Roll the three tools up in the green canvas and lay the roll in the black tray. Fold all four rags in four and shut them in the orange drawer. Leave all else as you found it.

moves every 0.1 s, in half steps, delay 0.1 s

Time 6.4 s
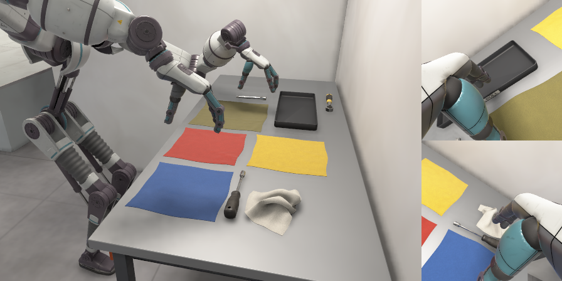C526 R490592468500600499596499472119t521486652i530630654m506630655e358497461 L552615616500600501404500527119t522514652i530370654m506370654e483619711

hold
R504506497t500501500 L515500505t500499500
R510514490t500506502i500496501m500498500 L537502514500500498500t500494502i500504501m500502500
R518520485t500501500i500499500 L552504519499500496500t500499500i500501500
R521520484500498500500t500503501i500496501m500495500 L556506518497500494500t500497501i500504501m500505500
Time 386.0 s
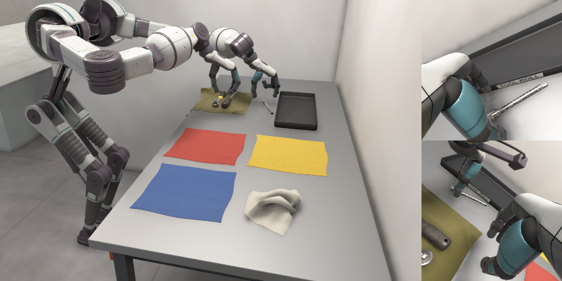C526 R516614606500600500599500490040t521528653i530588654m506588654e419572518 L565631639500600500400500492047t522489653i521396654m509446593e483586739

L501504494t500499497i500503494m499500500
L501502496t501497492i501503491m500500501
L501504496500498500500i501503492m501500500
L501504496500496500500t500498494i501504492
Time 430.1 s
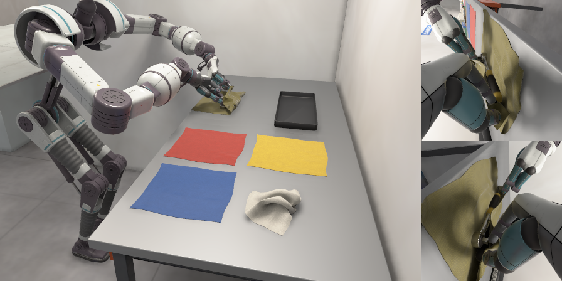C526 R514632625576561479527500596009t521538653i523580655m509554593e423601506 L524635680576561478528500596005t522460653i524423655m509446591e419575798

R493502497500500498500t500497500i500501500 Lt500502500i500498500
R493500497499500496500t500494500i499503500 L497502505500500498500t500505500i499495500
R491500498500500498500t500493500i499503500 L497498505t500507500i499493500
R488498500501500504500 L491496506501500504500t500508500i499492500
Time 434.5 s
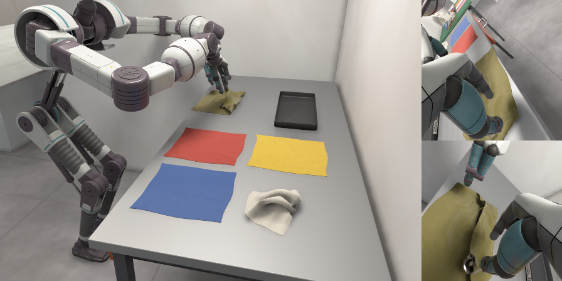C526 R518621634525597493541496591021t521529653i523587655m509554593e438586517 L505626683522597494527500596023t521472653i522411655m508446593e429576793

R538506497500502500500
R538510497e511496514
R538514499
R536518497
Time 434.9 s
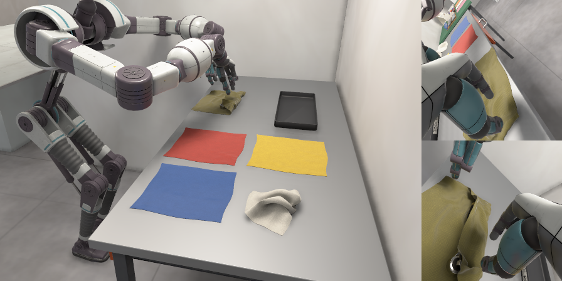C526 R526623633524597493543496590021t521529653i523587655m509554593e441586520 L505626683522597494527500596023t521472653i522411655m508446593e429576793

R532520496
R524518498
R516516497
R504514499
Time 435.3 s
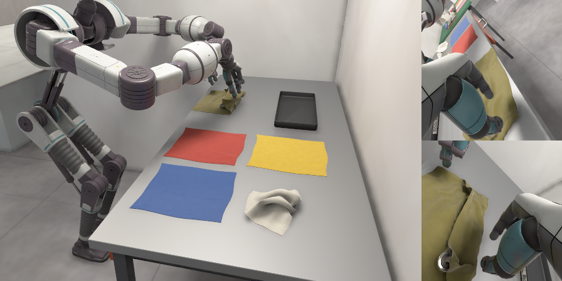C526 R533626633524597493543496590021t521530653i523587655m509554593e442587523 L505627684522597494527500596023t521472653i522411655m508446593e429576793

R494512499
R488510500
R486506501
R482504501
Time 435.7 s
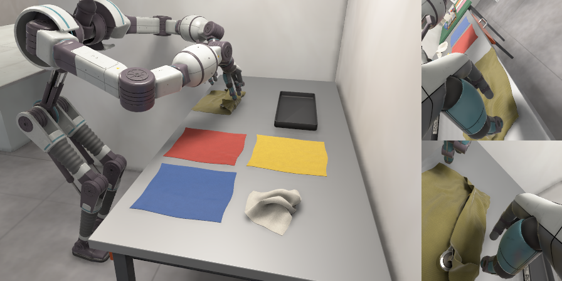C526 R532629633525597493543496590021t521530653i523587655m509554593e442589523 L505627684522597494527500596023t521472653i522411655m508446593e429576793

R480502502
R477502498
R475500498
R475500496e489496484
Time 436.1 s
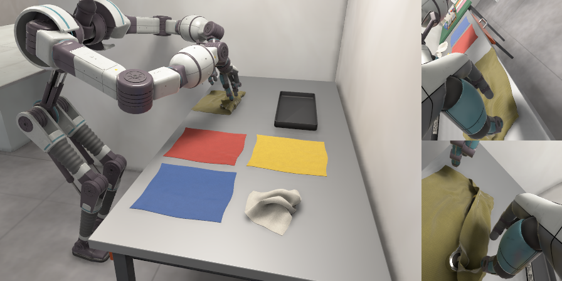C526 R528630633525597493543496590021t521530653i523587655m509554593e440589521 L505627684522597494527500596023t521472653i522411655m508446593e429576793

R471502495
R470502493
R467502496
R469500496
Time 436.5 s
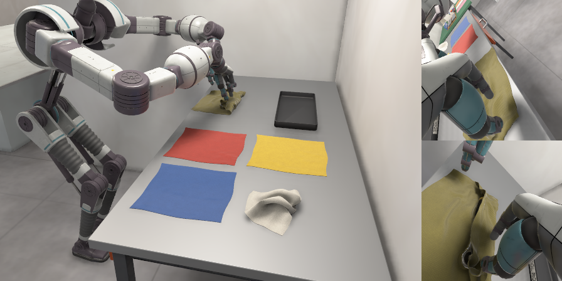C526 R522630632525597493543496590021t521530653i523587655m509554593e437589517 L505627684522597494527500596023t521472653i522411655m508446593e429576793

R469502496
R469502496
R469502496
R469504496
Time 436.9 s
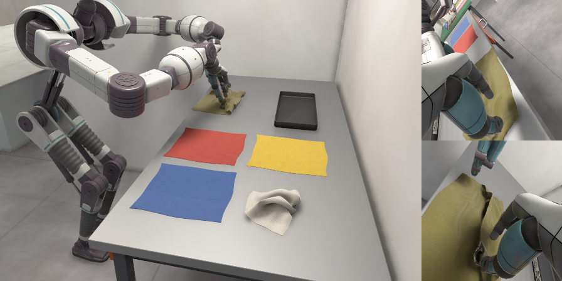C526 R516630631525597493543496590021t521530653i523587655m509554593e435590514 L505627684522597494527500596023t521472653i522411655m508446593e429576793

R471510497
R471514497
R469518498e485508484
R469518496e485504484
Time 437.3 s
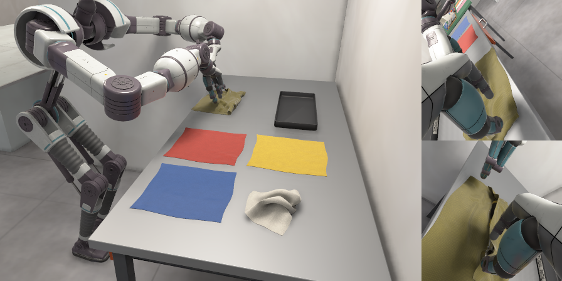C526 R509632630525597493543496590021t521530653i523587655m509554593e432592511 L505627684522597494527500596023t521472653i522411655m508446593e429576793

R471512497
R473504499500496500500
R472502501498494500500t500499500
R473498499498492500500
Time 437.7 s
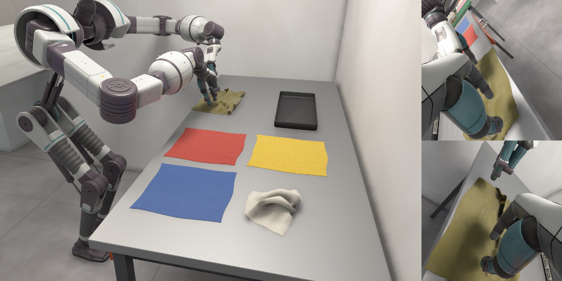C526 R503634630525596493542496591021t521530653i523587655m509554593e429593509 L505626683522597494527500596023t521472653i522411655m508446593e429576793

R474496501498492502500i500501500
R476494500498492502500
R476494500498492500500
R476492500498492500500
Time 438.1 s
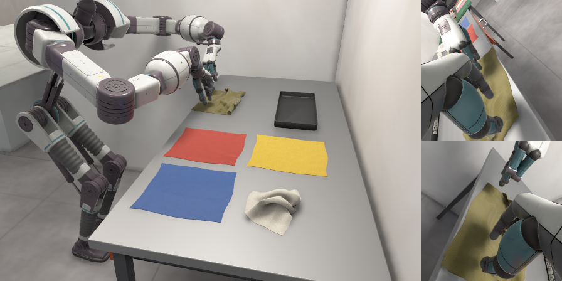C526 R498634630525597493537497593022t521529653i523587655m509554593e428592507 L505627683522597494527500596023t521472653i522411655m508446593e429576793

R474490501498492502500t500499500
R476486500498492502500
R478484502498492500500t500499500i499501500
R478480504498492500500
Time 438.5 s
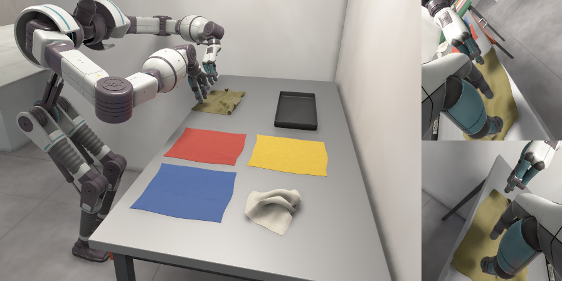C526 R493632630525597493532498595022t521528653i523588655m509554593e427591505 L505627684522597494527500596023t521472653i522411655m508446593e429576793

R480478504498494502500
R486484503498496502500
hold
hold
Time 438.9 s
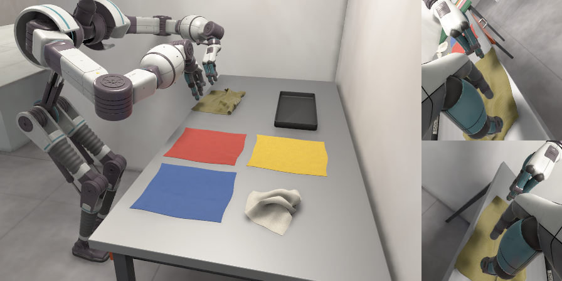C526 R489628630525597493528500596023t521528653i522588655m509554593e427588505 L505626684522597494527500596023t521472653i522411655m508446593e429576793

hold
R496508499499500494500 L495510495499502494500
R492516499498500488500e493504493 L490520490496504489500
R487520498495500485500 L487524486496506487500
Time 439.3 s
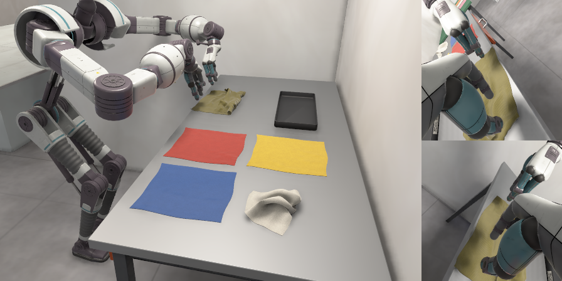C526 R489628630526596493527500596023t521528653i522588655m509554593e427589505 L505627683523597493528500596023t521472653i522411655m508446593e429576793

R488516500495500485500 L490522488495506485500i500501500
R490518500495500485500 L490520490495506485500
R492518499495500485500 L490522492493506485500
R492518499495500485500 L490520492493506485500
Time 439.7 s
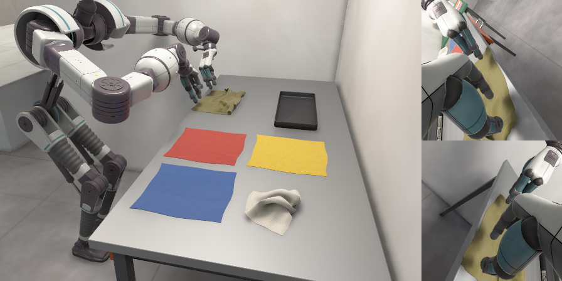C526 R487632630536593490527500596023t521528653i522588655m509554593e425591503 L503632680533594489532500595023t521472653i523412655m508446593e425576795

R492518501497500484500 L493520493495506485500
R494518501497500484500 L495518497495506485500
R494518499496500487500 L496518499496506487500
R496516501 L498518500497504492500
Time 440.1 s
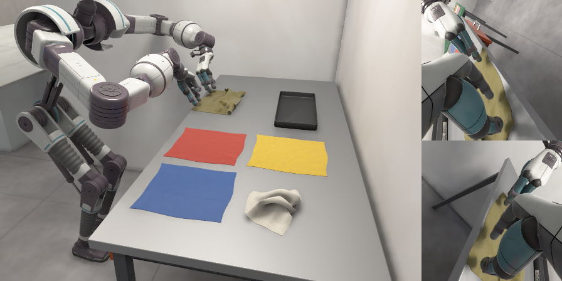C526 R486635630546588487528500596023t521528653i522588655m509554593e423595503 L502636679542589484536500593023t521472653i523412655m508446593e422575796

R500516500499500496500 L498518500
R502516500 L500516500
R500518500 L500516500
R500516500 L500514500
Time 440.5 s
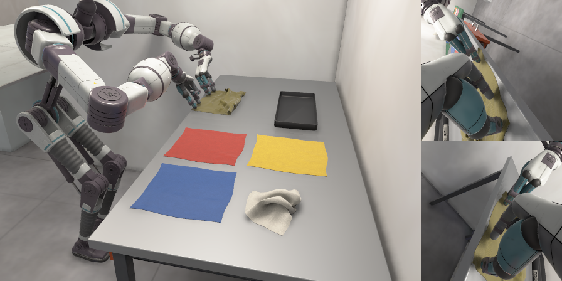C526 R485639630550586486527500596023t521528653i522588655m509554593e421598503 L502639679545588482538500593023t521472653i523412655m508446593e421575797

R500514500 L500514500
R500512500 Li500499500
Rt501499500
Lt501499500
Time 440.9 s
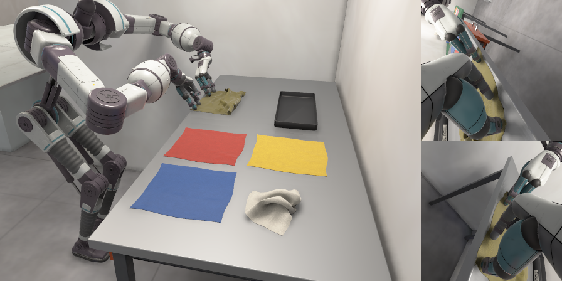C526 R485640630551585486528499596023t520528653i522588655m509554593e421600503 L502640678545587481537500593023t521473653i522413655m508446593e421575797

hold
Rt501501501i500499500 Li500501500
Rt501502500i500496499 L502512498t501497500i500503500
R503512504t502508499i502490498m500500497 L499512496t501490498i501509498m500500497
Rt503516496i503482496m500499496 Lt502482496i502517496m501501496
R503512504t503522494i503477494m500499496 L500510498t503478494i504522494m501500496
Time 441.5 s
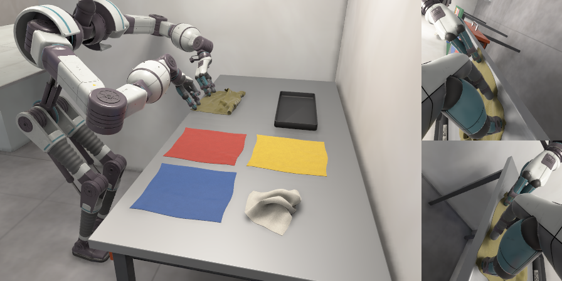C526 R485640630551585486528499596021t520529653i522587654m509555592e421600504 L501640678545587481537500593019t521469653i522414654m508446592e421576797

R502510502t502518495i503480494m500500496 L500510498t502484496i503519495m500500496
R502510502t501511497i502487496m500500496 L502508498502500500500t501490498i502512497m500500496
R502508502i501494499m500500496 L500506498m500500496
R503506504t500504500m500500496 L499508496i501506499m500500496
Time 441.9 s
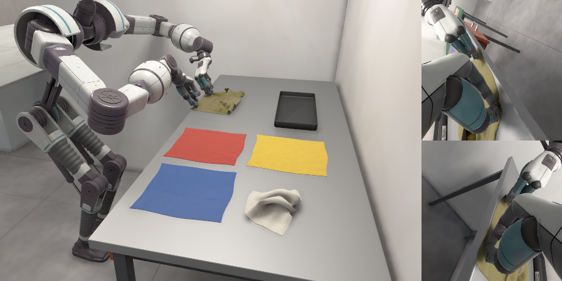C526 R486640631550585487527499596000t523549648i526566649m509554587e422600504 L501641677545587481537500593000t523452649i525432650m509446586e421576797

R503508504t500505500m500500496 L501508494t501494499i501505499m500500496
R503508504t500504500i500498500m500500496 L499508494t500496500i500503500m500500496
R503508506t500502500i500500501 L499508494t500497500i500502500m500499497
Rt500501501i500501502m500501498 L499508494t500496499i500502500m500499498
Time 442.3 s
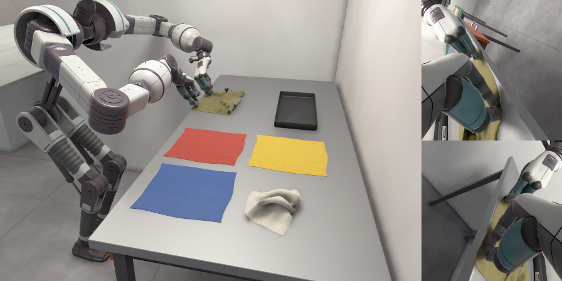C526 R486640632550585486528499596000t522549650i526564650m509554581e422600505 L501641677545587482537500593000t522453650i525433651m509446581e422576796

R503508506m500501498 L499510494t500496500i500501501m500498498
R503510506t500504499i500500501m500502499 L499510494t500494499i500502500m500499499
R503510508t500506498i500498500 L499510494t501489497i501506498
R503510508t501508498i501497500 L499510492t502485495i502509497
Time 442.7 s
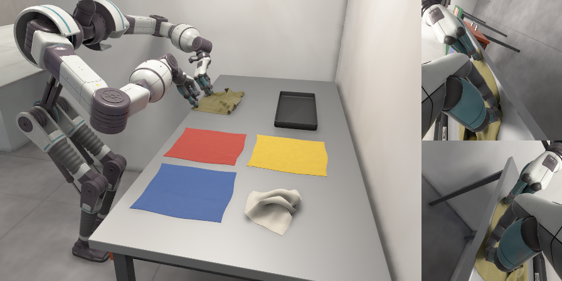C526 R486640633550585486527500596000t522547651i526563651m509555579e423600506 L500641676546587482537500593000t522454651i525435651m509444579e422577796

R506510511t502515495i502491497e510498508 L498510488t502483494i502511496
R506510513t502517494i502490496 L495510485i502512496
R506510511i502490496 L496510487t502482494i502512495
Rt502517494i501490496 Li502513495
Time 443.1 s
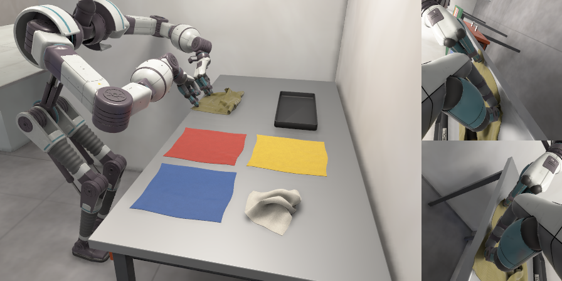C526 R487640635550585486527499596000t522547651i527561651m509556579e425600507 L500641674546587482537500593000t522454652i526435652m509444579e423577796

Ri501490496 Lt502481493
Rt499498502i497510504m499498514
Rt500500502i499507504
Rt500502502 Lt502480493
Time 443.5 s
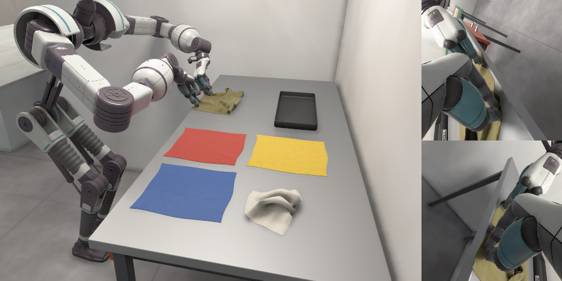C526 R487640635550585486527499596000t521546652i526561651m509555582e425600508 L499640673546587482537500593000t522454652i525436652m509444579e423578796

Rt500505500i499504503
Rt500507500i499503503
Rt501508499i500502502
Rt501510499i500501501
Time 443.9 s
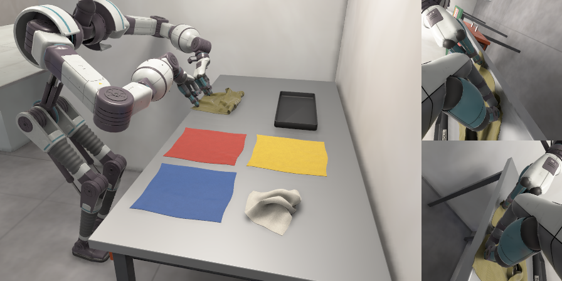C526 R486640635550585486527499596000t521546654i526561654m508554593e425600508 L499640673546587482537500593000t522454652i525435652m509444579e423578796

R504514499t501502498i499508501
R503512495501500506500t501499498i498516502
R502512491502500510500t501504498i499508501
R502512487502500512500t501502499i499512500
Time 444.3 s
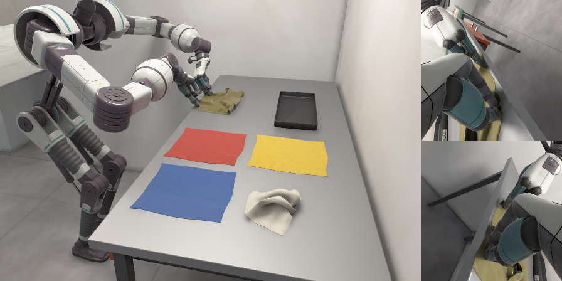C526 R486640635549586487527499596000t520545654i525563655m508554593e425599507 L499640673546587482537500593000t522454652i525435652m509444579e423578796

R504512487502500512500t501500500i499510500
R504512487502500512500t500495500i498512500
R502510489500500512500
R502508489500500510500t500491500i498511500
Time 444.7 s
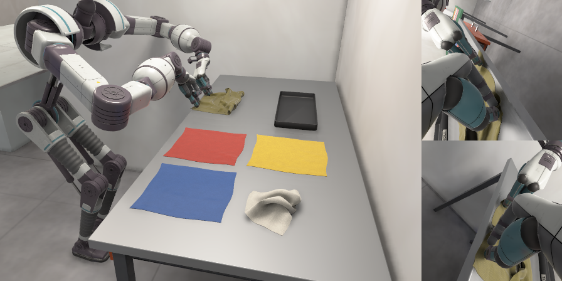C526 R486640633543590489527499596000t521547653i524574654m508554593e424598505 L499640673546587482537500593000t522454652i525435652m509444579e423578796

R502508491502500510500t501490500i499510500
R502506491502500510500t501487500i498512501
R505504493502500512500t501487500i498511501
R505504495502502512500t502485501i499512501
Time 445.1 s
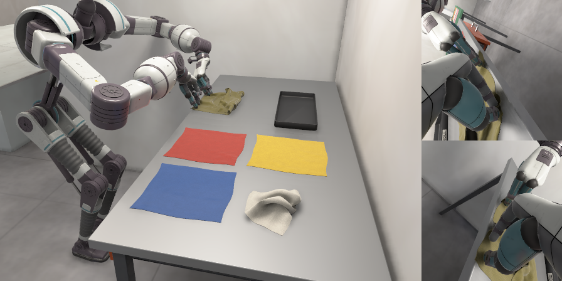C526 R486640631537592490527499596010t520538652i523583653m508554593e424596504 L499640673546587482537500593000t522454652i525435652m509444579e423578796

R505504495502502510500t502487500i499511500
R503502495502500510500t502488500i499509500
R506502497502500512500t501502500i499501500
R506500499505500515500t501515499i501488499m501500497
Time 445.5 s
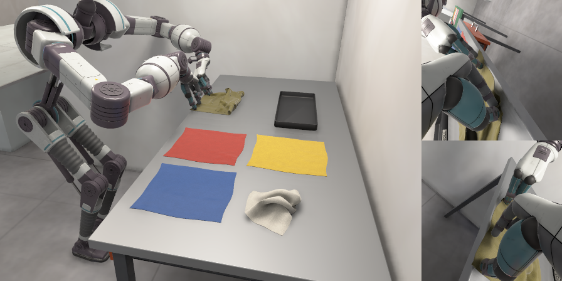C526 R486640631531595491527500596032t521523652i522597654m508554593e424595504 L499640673545587482537500593000t522454652i525435652m509444579e423578796

R506498499506500519500t501526497i503478498m501499496
R508494499504500522500t502526495i503477496m500500496
R508492499504500522500t499491502i499504502m500500503
R508492501504500520500i498512503m500500503e511486506
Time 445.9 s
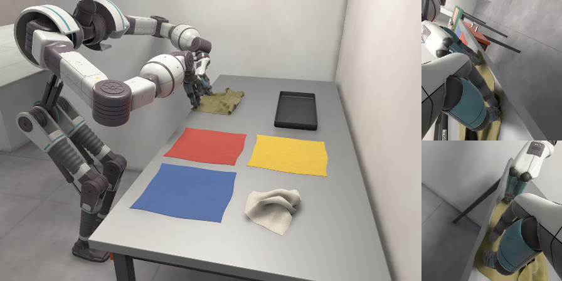C526 R486639630518598494527501596000t523545650i524577652m509554589e426593505 L499640673545587482537500593000t522454652i525435652m509444579e423578796

R508494499504500520500 Li502514494
R508492501504500522500m500501501
R508494501503502518500t500498500
R506496501502502510500
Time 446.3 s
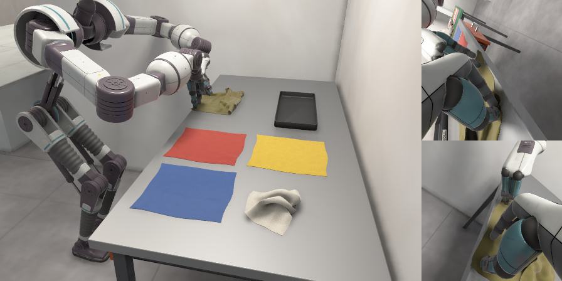C526 R487638630504600497527502596023t521528654i522589655m509554592e428591507 L499640673545587482537500593000t522454652i525435652m509444579e423577796

R502500500501500504500
R500502500
hold
hold
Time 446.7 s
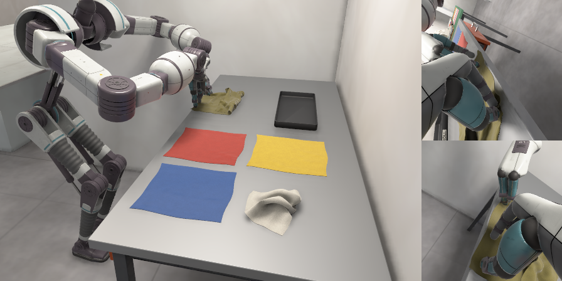C526 R487637631499600498527503596024t521528653i522589655m509555593e429591508 L499640673545587482537500593000t522454652i525435652m509444579e423577796

hold
R502504500
R504504499
hold
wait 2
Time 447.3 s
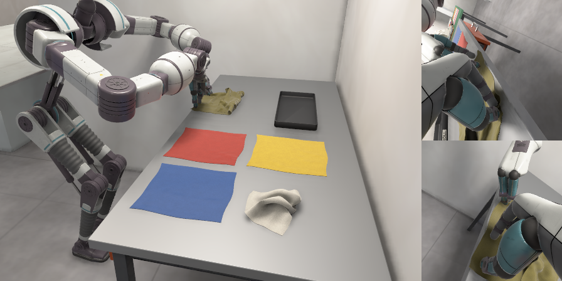C526 R487637631499600498527503596024t521528653i522589655m509555593e429591508 L499640673545587482537500593000t522454652i525435652m509444579e423577796

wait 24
R500506500
R500510498
R500514498
R500514498
R498514498
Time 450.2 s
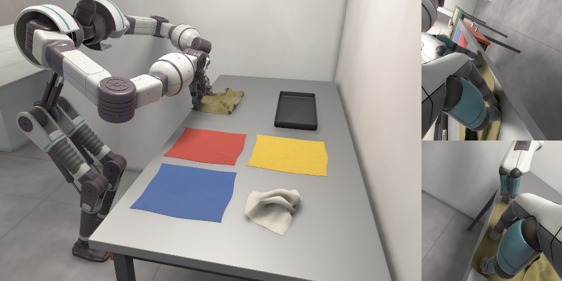C526 R487639630499600498527503596024t521528653i522589655m509555593e428592508 L499640673545587482537500593000t522454652i525435652m509444579e423577796

R497514496
hold
hold
Ri500499500
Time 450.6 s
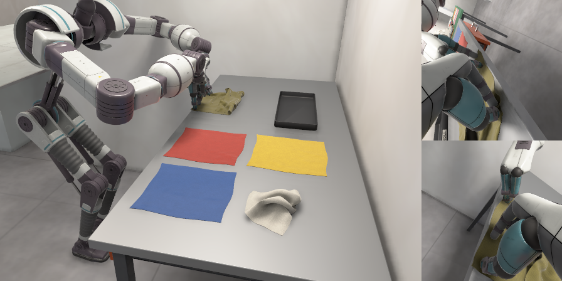C526 R487640630500600499528501596024t521528653i522590655m509555593e427593507 L499640673546587482537500593000t522454652i525435652m509444579e423577796

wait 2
R502514500t500501500i500497500
R502514502t501506499i501495499m500500499
Rt501514497i502487497m500500496
R500512502t502521495i503480495
